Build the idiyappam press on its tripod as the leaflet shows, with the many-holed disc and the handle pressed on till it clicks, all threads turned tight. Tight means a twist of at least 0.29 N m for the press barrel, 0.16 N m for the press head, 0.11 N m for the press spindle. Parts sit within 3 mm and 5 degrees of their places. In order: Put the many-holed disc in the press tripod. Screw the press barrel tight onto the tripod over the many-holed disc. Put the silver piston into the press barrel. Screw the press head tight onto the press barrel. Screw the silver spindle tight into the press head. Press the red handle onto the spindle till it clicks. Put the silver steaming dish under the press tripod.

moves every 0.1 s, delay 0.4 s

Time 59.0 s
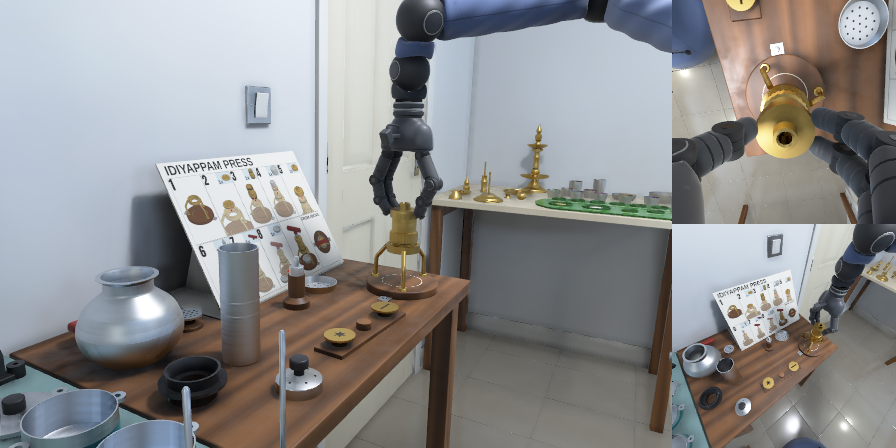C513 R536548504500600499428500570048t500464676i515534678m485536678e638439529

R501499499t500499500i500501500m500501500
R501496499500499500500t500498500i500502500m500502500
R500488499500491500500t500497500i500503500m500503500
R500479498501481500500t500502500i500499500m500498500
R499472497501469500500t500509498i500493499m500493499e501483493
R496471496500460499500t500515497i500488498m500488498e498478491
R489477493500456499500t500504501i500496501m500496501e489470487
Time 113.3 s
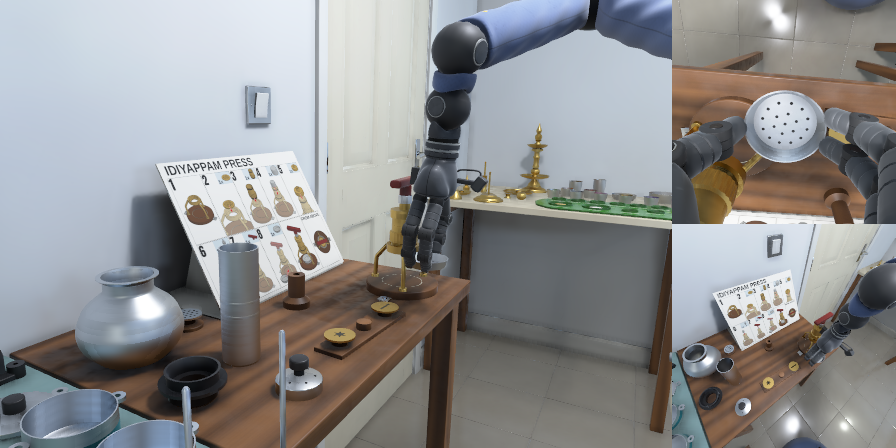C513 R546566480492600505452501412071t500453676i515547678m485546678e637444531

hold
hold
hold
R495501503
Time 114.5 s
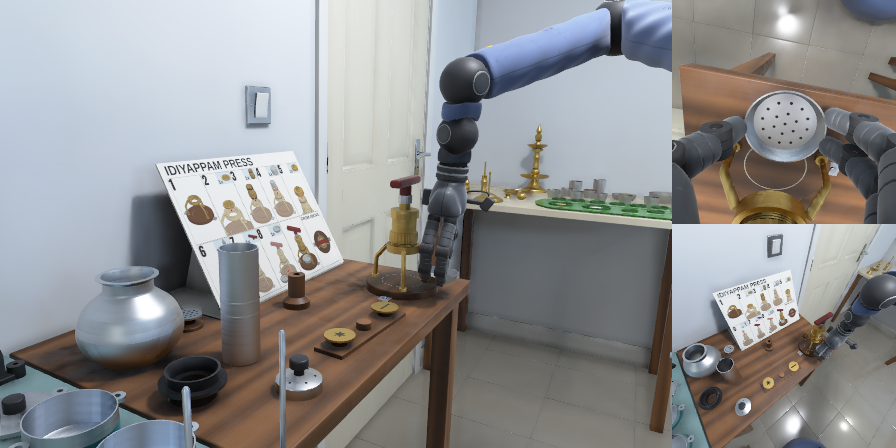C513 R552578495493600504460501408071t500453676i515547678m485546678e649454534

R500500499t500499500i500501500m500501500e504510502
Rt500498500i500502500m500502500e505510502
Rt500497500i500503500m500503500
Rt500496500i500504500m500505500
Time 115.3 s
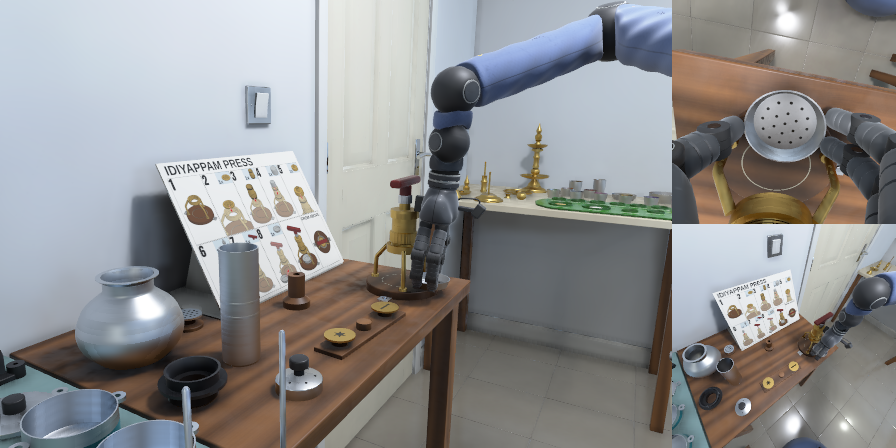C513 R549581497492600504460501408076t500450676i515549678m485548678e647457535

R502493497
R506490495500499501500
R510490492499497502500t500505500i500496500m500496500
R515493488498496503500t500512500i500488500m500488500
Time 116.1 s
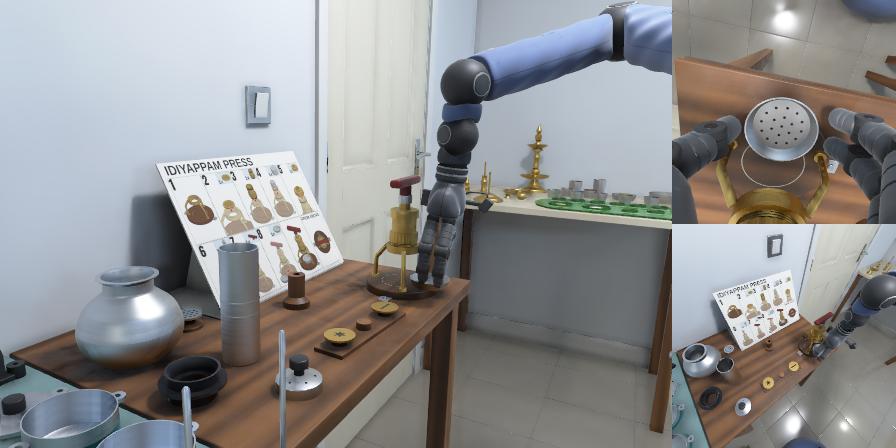C513 R553578495490599503463499407079t500449676i515551678m485550678e652457535

R507507493499499501500t500512500i500488500m500488500
R503506496t500512500i500488500m500488500e509513500
R502504498500499500500t500501500i500499500m500499500e508515501
Rt500504499i500496499m500496499
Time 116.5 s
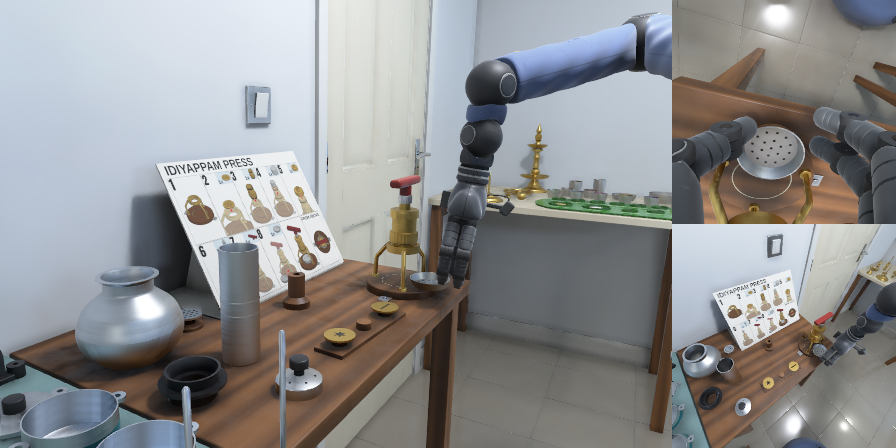C513 R560578490486599499468494405048t500465676i515535678m485535678e664462534

Rt500501500i500499500m500499500
Rt500505499i500496499m500496499
Rt500507498i500494499m500495499
Rt500499500i500499500m500500501
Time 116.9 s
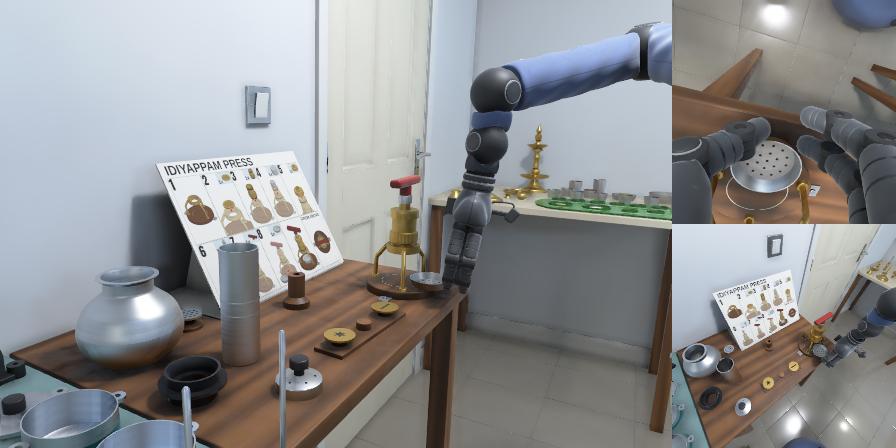C513 R561581489485599498469494405028t500474676i515526678m485525678e667467534

Rt500501500i500499500m500499500
Rt500498502i500501501m500500501
Rt500500501i500499500m500499499
Rt500504499i500496499m500496499
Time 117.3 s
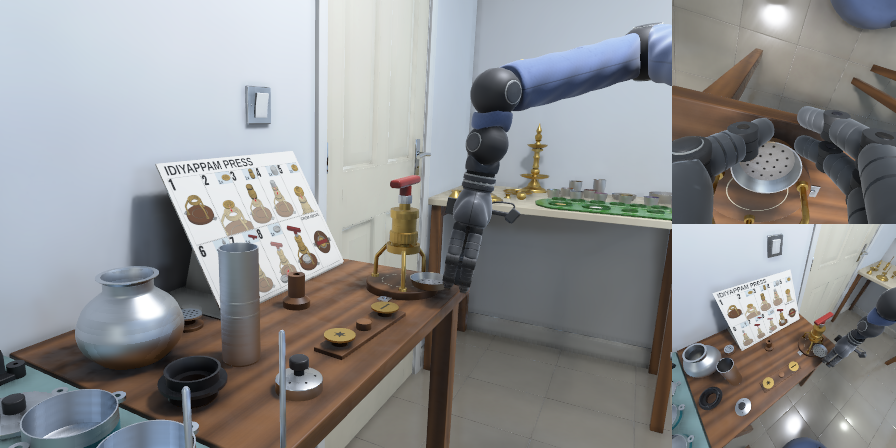C513 R561581489485599498469494405018t500480675i515521677m485521677e667467534

R498499499t500501500i500501500m500501500
R496499501t500503499i500499500m500498500
R494499503t500499501i500502501m500502501
R492498504t500502500i500498500m500498500
R489498505t500498501i500499501m500500501
R487499506
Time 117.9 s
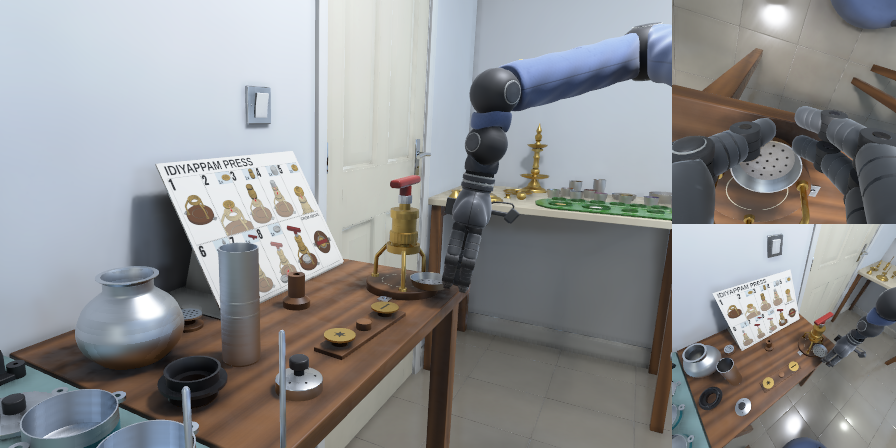C513 R561581489485599498469494405017t500480676i515520677m485520677e667467535

R486499508
R486499507
R487498507
R489498506e495498501
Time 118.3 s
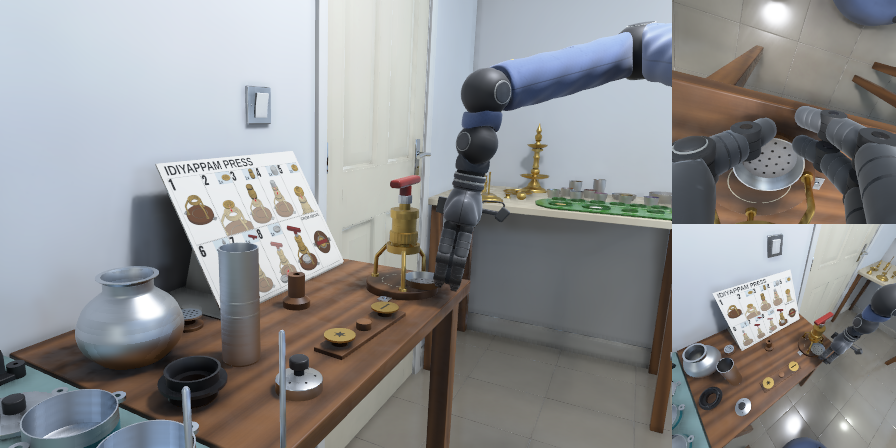C513 R556581492485599498469494405016t500481676i515520678m485520678e664467535

R491498504e494496500
R493498503
R495499502
R497499501
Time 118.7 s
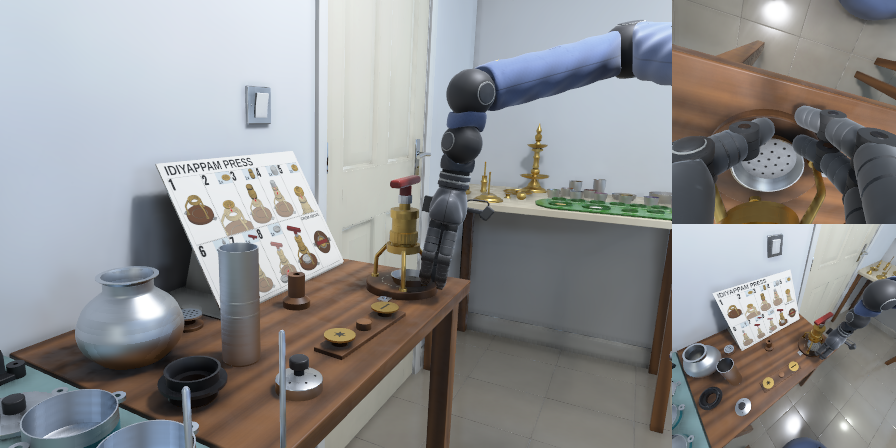C513 R550581495485599498469494405018t500479677i515519678m485520678e658466536

hold
hold
R505497495
R512495491t500496500i500504500m500503500
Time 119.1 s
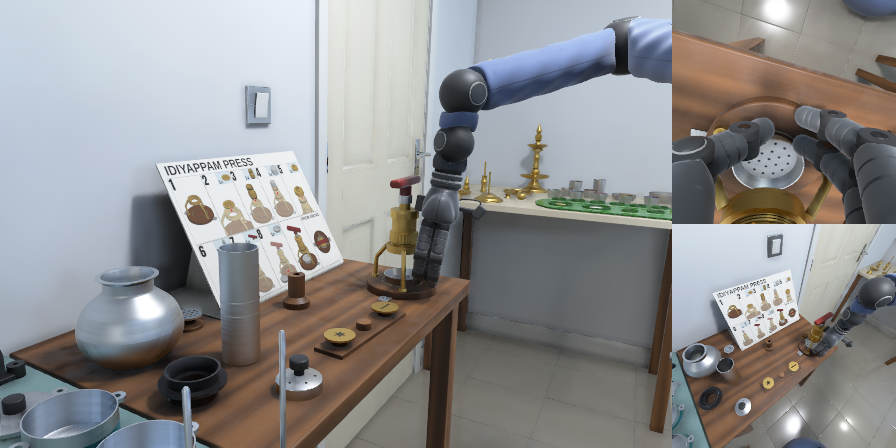C513 R548581497485599498469494405018t500479677i515519678m485520678e656464536

R518490487t500488500i500512500m500512500
R522484485t500480500i500520500m500520500
R521474486
R518464488e524492493
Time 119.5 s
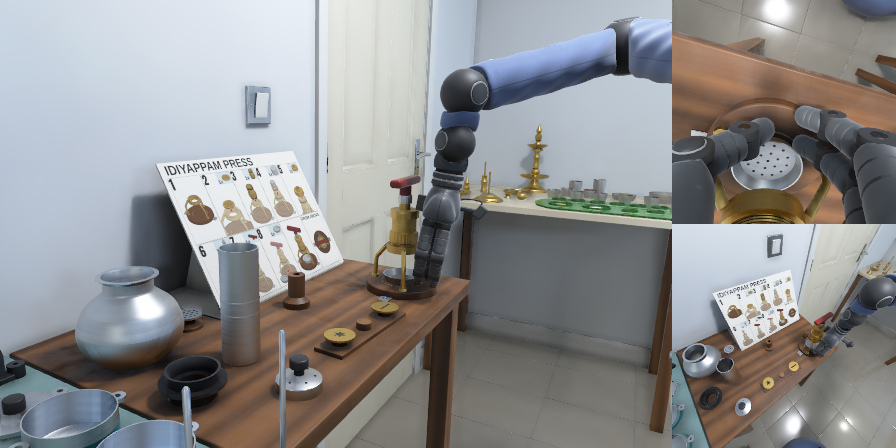C513 R549581496485599498469494405018t500479677i515520678m485520678e656464536

R512458490e519487493
R507456493e515488494
R504462496e510489495
R502473498
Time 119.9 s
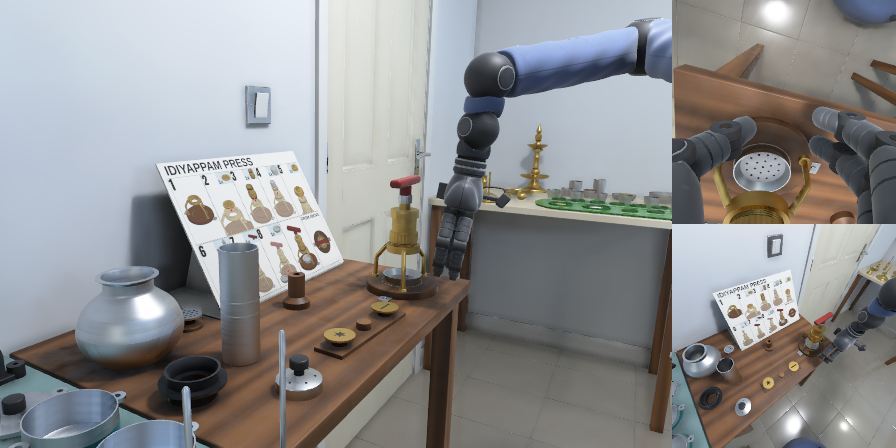C513 R558572491484599499469494405055t500460677i515538679m485538679e665465534

R500485499
hold
hold
hold
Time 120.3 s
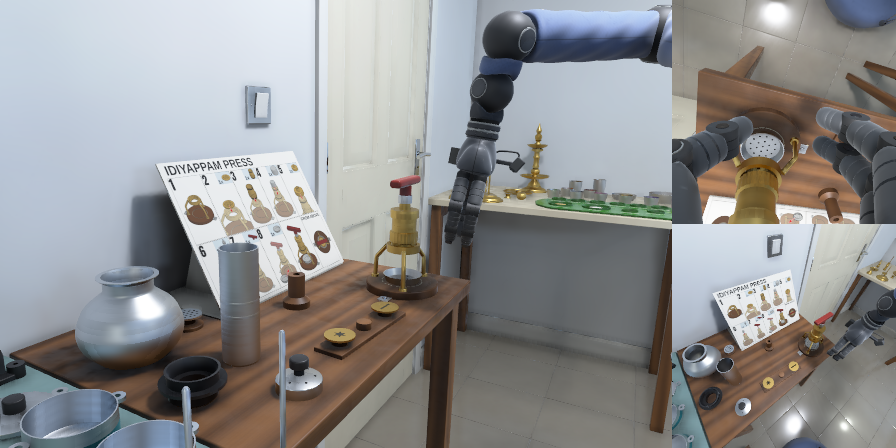C513 R561556489484599499469494405059t500458677i515540679m485540679e672459532

hold
hold
hold
hold
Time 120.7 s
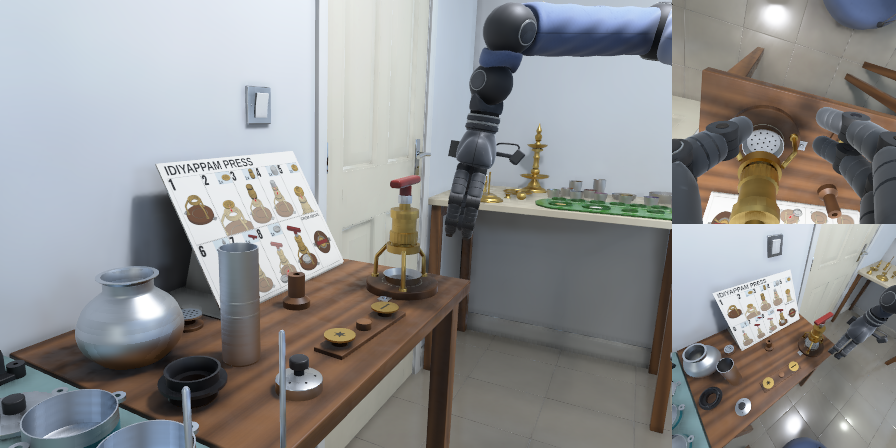C513 R561554489485599498469494405059t500458677i515540679m485540679e672457531

hold
hold
hold
hold
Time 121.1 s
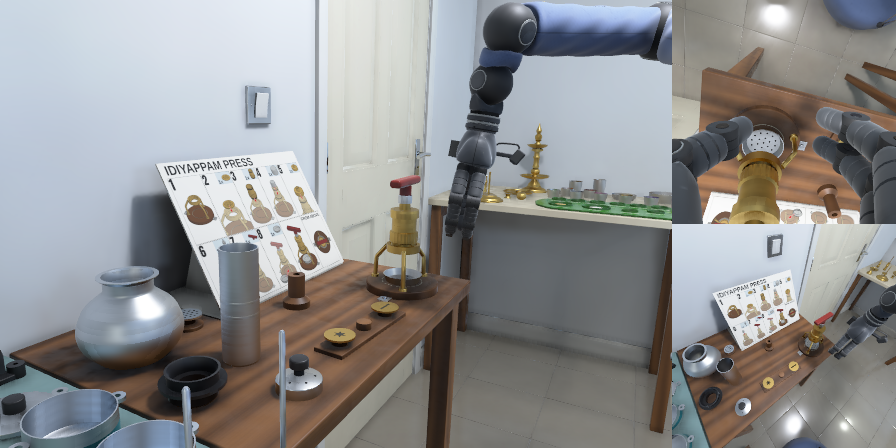C513 R561554489485599498469494405059t500458677i515540679m485540679e672457531

hold
hold
hold
hold
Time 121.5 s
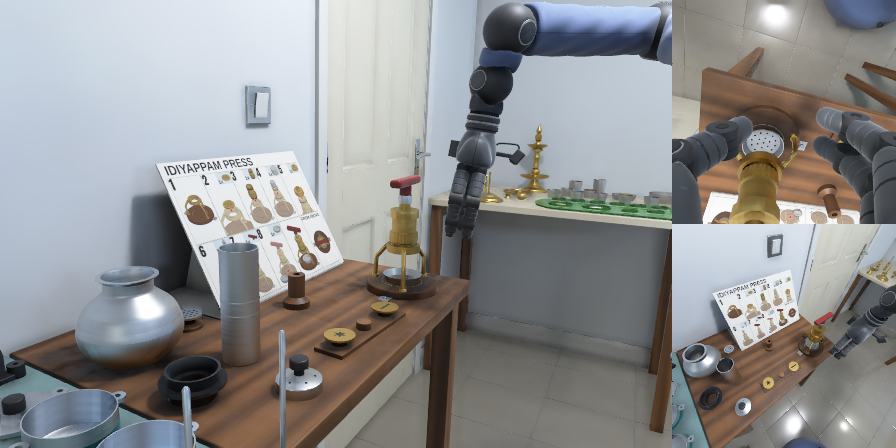C513 R561554489485599498469494405059t500458677i515540679m485540679e672457531

done
